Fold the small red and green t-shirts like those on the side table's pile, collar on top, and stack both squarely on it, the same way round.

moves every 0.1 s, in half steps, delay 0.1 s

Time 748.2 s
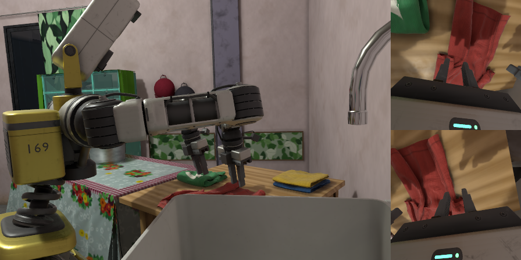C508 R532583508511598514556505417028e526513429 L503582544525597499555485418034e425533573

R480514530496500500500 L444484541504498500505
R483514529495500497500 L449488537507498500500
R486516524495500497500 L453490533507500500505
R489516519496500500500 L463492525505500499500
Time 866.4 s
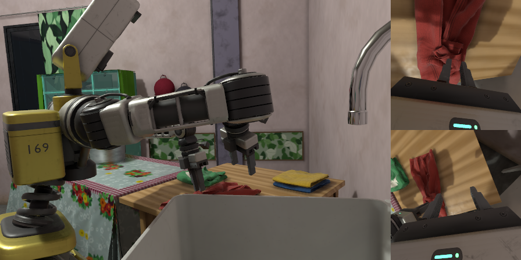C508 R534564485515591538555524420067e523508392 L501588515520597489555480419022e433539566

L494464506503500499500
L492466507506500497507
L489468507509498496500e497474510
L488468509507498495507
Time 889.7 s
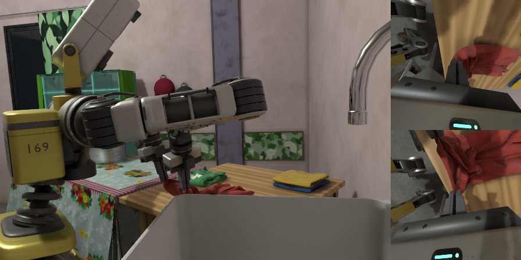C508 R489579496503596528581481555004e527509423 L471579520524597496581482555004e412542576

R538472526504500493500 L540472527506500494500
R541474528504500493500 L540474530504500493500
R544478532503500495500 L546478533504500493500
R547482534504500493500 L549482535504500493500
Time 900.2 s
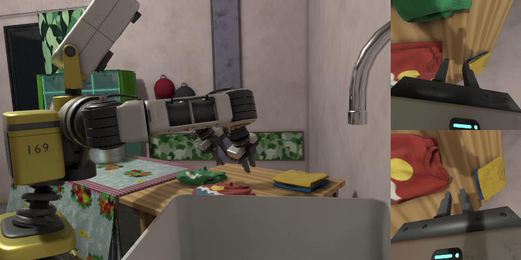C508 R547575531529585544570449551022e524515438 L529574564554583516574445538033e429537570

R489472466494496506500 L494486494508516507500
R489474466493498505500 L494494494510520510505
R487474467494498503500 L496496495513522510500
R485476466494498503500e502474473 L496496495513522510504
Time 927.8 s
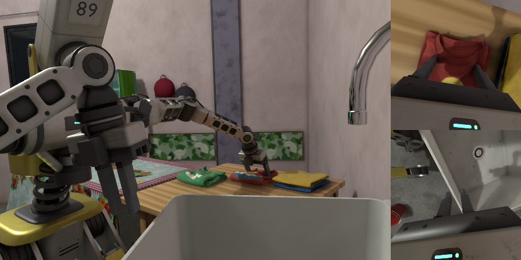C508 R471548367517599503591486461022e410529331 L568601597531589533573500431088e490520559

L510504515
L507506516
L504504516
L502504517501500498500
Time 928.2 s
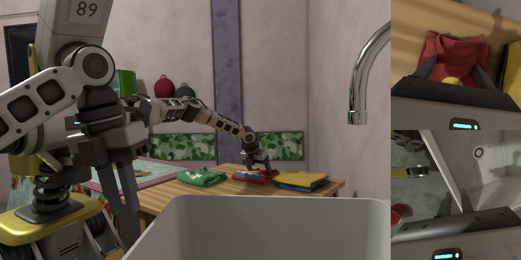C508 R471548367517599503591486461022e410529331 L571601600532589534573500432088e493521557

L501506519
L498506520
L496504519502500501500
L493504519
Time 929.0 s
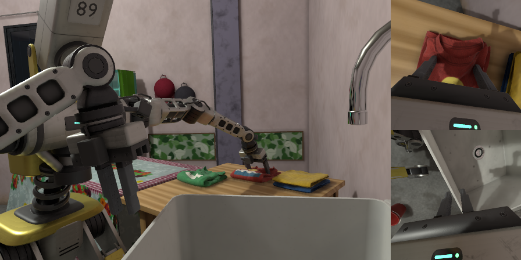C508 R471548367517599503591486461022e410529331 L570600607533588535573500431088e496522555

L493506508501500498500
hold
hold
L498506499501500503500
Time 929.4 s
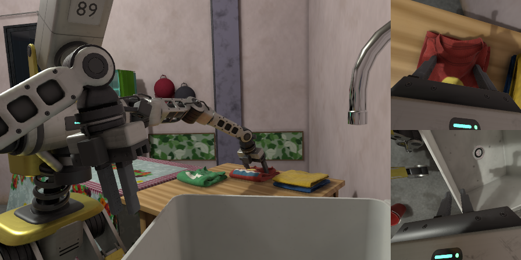C508 R471548367517599503591486461022e410529331 L569601609534587535573500432088e495522556

hold
hold
hold
L498488499
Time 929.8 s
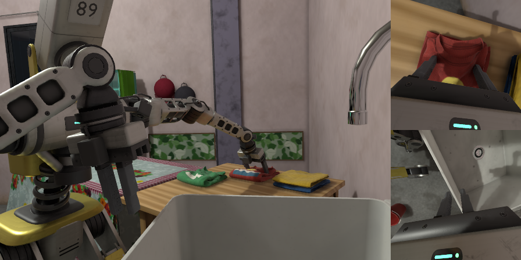C508 R471548367517599503591486461022e410529331 L569601609533587536573500432088e495522555

L496474495
L496468495
L496468495501500498500
L497472494
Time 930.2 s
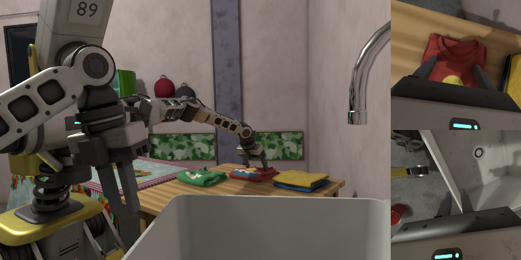C508 R471548367517599503591486461022e410529331 L568595609533587536573501432088e491521558

L497478494501500498492
L498486492
L502490489502500501488
L505492484503500502500
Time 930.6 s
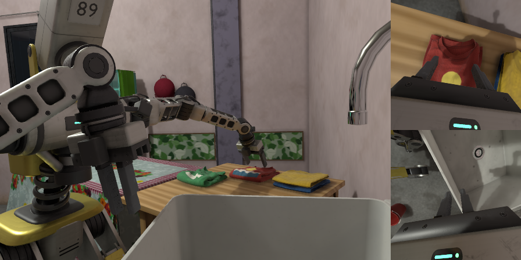C508 R471548367517599503591486461022e410529331 L568591607533587536573501432071e487519561

L509492480503500502492
L512492475503498502500
L514494471503500502492
L516494468
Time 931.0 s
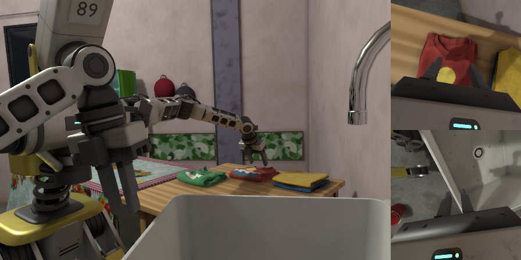C508 R471548367517599503591486461022e410529331 L570589602532586539573504432055e487519561

L517496466503500499491
L522498462504498500500
L521500464
L514500476502500501500
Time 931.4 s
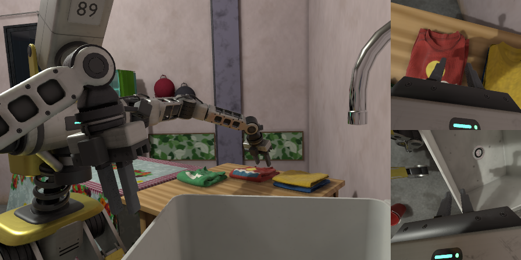C508 R471548367517599503591486461022e410529331 L574588595532585541574506432046e489519560

hold
hold
L500510500
L502520501
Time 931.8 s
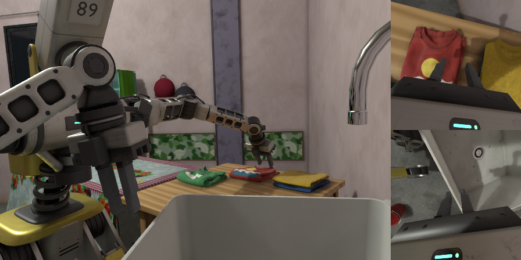C508 R471548367517599503591486461022e410529331 L575588593531585542574506433046e490519559

L502524501
L503522499
L502522501
L502522501
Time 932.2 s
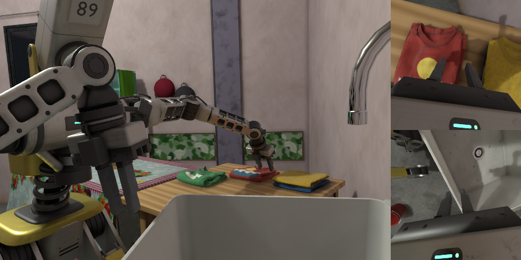C508 R471548367517599503591486461022e410529331 L575593593531585542573506432046e492519558

L502524501
L503522499
L503522499
L503522499
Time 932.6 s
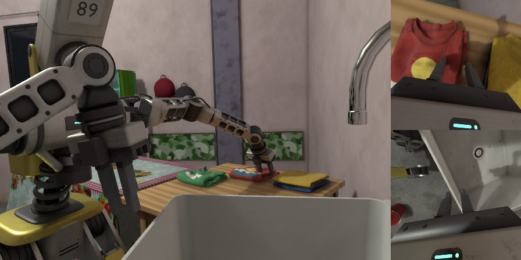C508 R471548367517599503591486461022e410529331 L576598593531585542573506432046e495520556

L502514501
hold
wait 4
L500504500
L500506500
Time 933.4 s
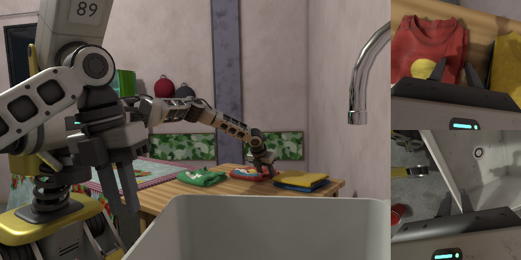C508 R471548367517599503591486461022e410529331 L576600593531585542574506433046e496521555

hold
hold
hold
L500506500
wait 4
L500506500
L499506502
L496506502498500499495
L494506506
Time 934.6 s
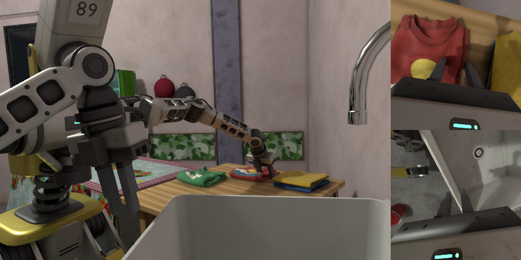C508 R471548367517599503591486461022e410529331 L576601593531585542574507433046e497521555

L494506506499500502493
L495506504
L495508504498500499496
L494506506498500499500
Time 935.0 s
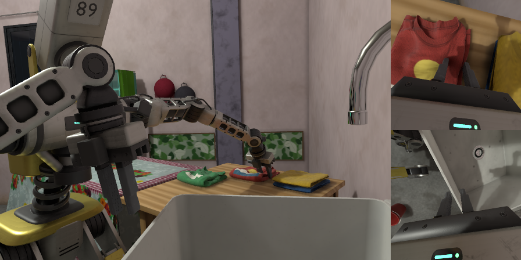C508 R471548367517599503591486461022e410529331 L575601594531585542574507433031e496521555

L494508503499500502494
L493508505499500502500
L494508506500500500495
L494508506
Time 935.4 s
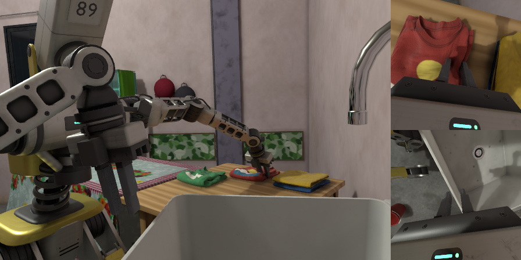C508 R471548367517599503591486461022e410529331 L574601595531585542574506433025e495521556

L493508505497500501494
L493508505
L495508504499500502493
L495508504501500503493
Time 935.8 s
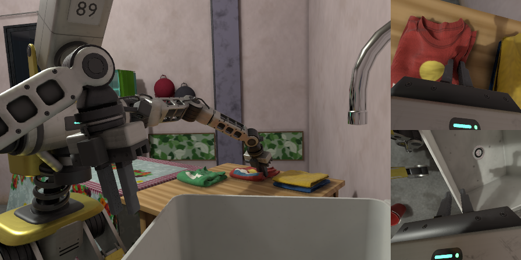C508 R471548367517599503591486461022e410529331 L573601595532585542574506432014e494520556

L496508502
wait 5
L497506501
hold
hold
hold
L496508502
hold
hold
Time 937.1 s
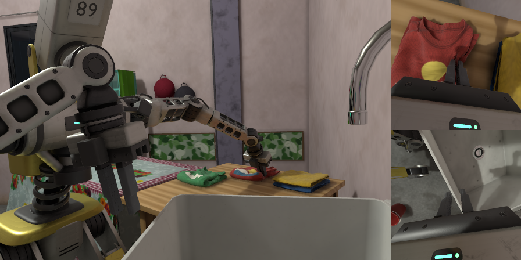C508 R471548367517599503591486461022e410529331 L573600596532585542573506432006e494520557

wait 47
L497504501498500499500
L497500501
L498494503497500498500
L498486503497500498500
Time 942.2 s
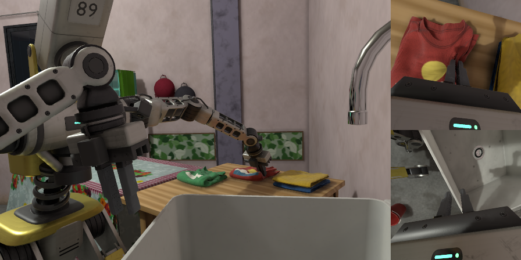C508 R471548367517599503591486461022e410529331 L573600596533585541573505432006e493520557

L497478501497500498500
L500472500497500498500
L499470502498500496500
L499470502498500496500
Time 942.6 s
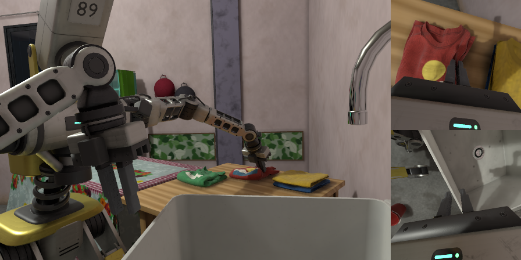C508 R471548367517599503591486461022e410529331 L572595596534586539574501432006e490519559

L499480502
hold
hold
L500500500
L500500500500500500497
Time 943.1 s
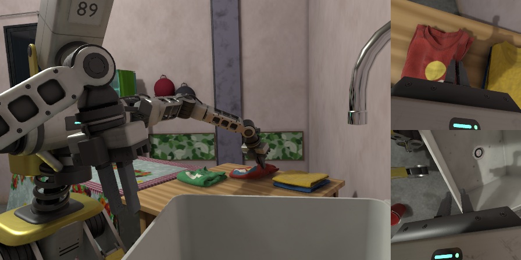C508 R471548367517599503591486461022e410529331 L572592596535585538574500432006e488518560

hold
hold
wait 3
L501488498
L502476497498500499500
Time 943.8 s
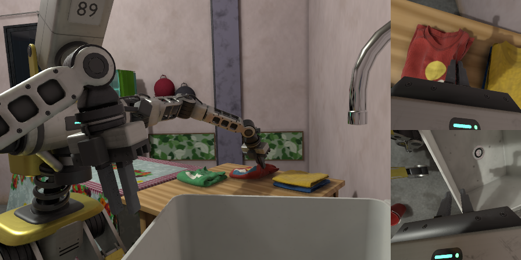C508 R471548367517599503591486461022e410529331 L572592597535586538574500432004e488518560

L502470497
L504472498499500497500
L505476496499500497500
L506478494
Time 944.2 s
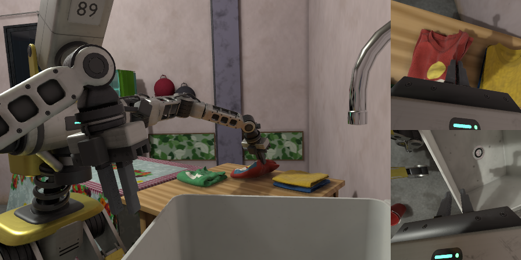C508 R471548367517599503591486461022e410529331 L573586596536585538573499432004e486517561

L507482492498500499500
L508486493498500499500
L509488492497500498500
L511490488
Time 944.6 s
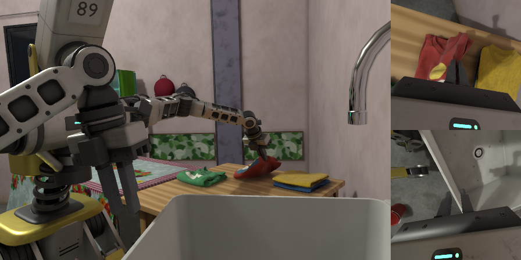C508 R471548367517599503591486461022e410529331 L574582594537585537574498432004e485517561

L515492486499500497500
L519492483499500497500
L521494480497500498500
L524494479497500498500
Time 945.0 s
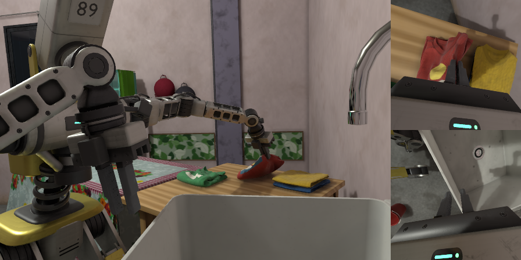C508 R471548367517599503591486461022e410529331 L577580591538585536573496432004e487517561

L524494479499500497500
L525494477499500497500
L523496476
L522496478497500498500
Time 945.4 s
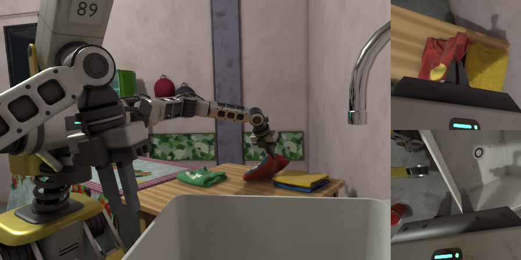C508 R471548367517599503591486461022e410529331 L582579587539585534573494432004e491518559

L521494480498500496500
L521492480498500496500
L522494478
L523494481498500496500
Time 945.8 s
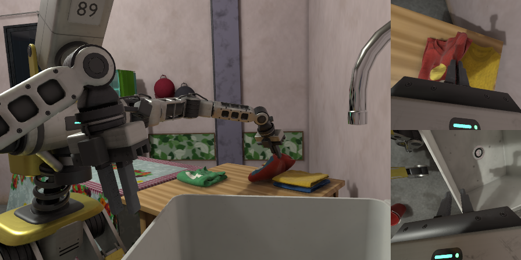C508 R471548367517599503591486461022e410529331 L587578582541585533573491433004e494518557

L523494481
L521494480497500498500
L522496478497500498500
L521496480
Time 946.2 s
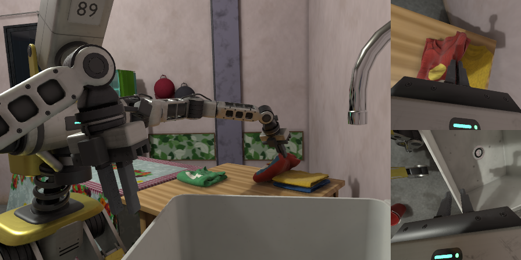C508 R471548367517599503591486461022e410529331 L592576578542585531573489433004e497519554

L522494478499500497500
L519494479498500496500
L512496486
hold
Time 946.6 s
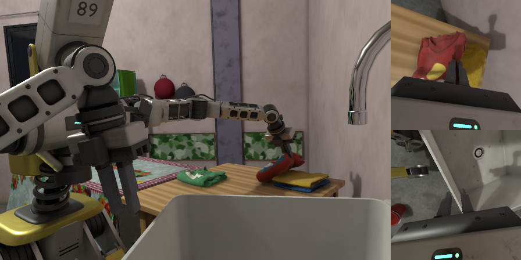C508 R471548367517599503591486461022e410529331 L596575573543585530573487433004e501520551

hold
hold
L500500500
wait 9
L509500492498500499500
L516500484498500496500
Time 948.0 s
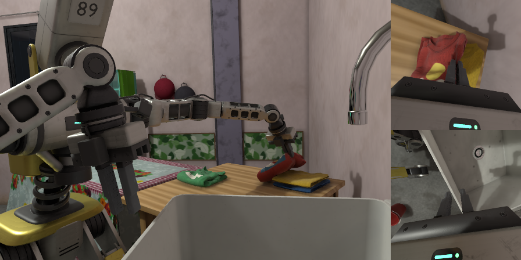C508 R471548367517599503591486461022e410529331 L597575572544585530573486433004e501520551

L519500479498500496500
L518500480498500496500
L519500483498500496500
L519500483498500496500
